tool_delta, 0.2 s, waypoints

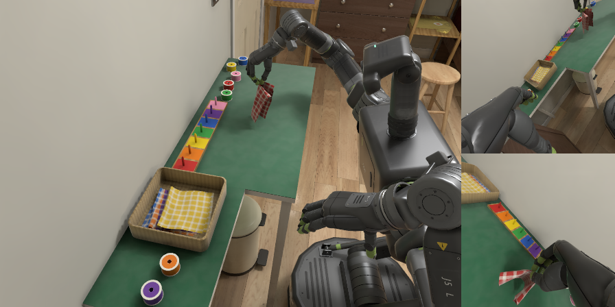R 97 599 1060, 0 100 0, -100 0 -1, 0, tips 17 39 124, 21 53 124, 5 50 122, -13 63 122, -28 65 109. L 194 515 351, 0 100 0, 81 0 -59, 96, tips 15 12 123, 21 -106 124, 4 -106 125, -13 -107 122, -28 -104 102. Base. Camera 1598, 0 67 75, 100 1 0

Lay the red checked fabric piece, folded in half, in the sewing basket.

R547511500500500497500t500504499i500497499m500500500r500500500l500500500 L500499500500500500500 B500500500
